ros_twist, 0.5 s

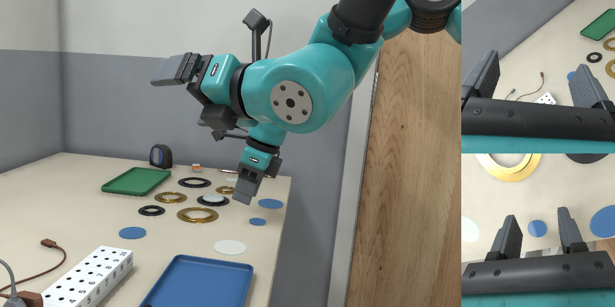R 693 3 58, 25 8 -97, 29 -96 -1, 49. L 649 264 279, 99 -10 -13, -16 -80 -58, 94. Camera 283 725 333, 52 -82 -23, -84 -54 6

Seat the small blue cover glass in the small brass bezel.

right_twist: {linear: {x: -0.032, y: 0.010, z: -0.043}, angular: {x: 0.00, y: -0.01, z: 0.03}}
right_gripper: {position: 0.049}
left_twist: {linear: {x: 0.000, y: 0.000, z: 0.000}, angular: {x: 0.00, y: 0.00, z: 0.00}}
left_gripper: {position: 0.094}
